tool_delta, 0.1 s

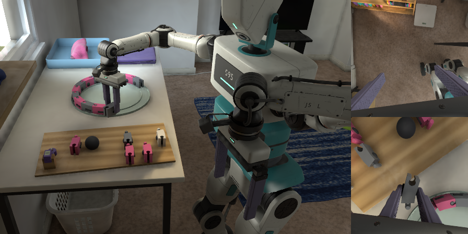R -243 720 1212, 0 100 0, -84 0 55, 38. L 151 545 557, 0 100 0, -37 0 93, 128. Base. Camera 821, 2 53 85, 100 -3 0

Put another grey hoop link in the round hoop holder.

R477518500500500519462 L500500500 B500500500
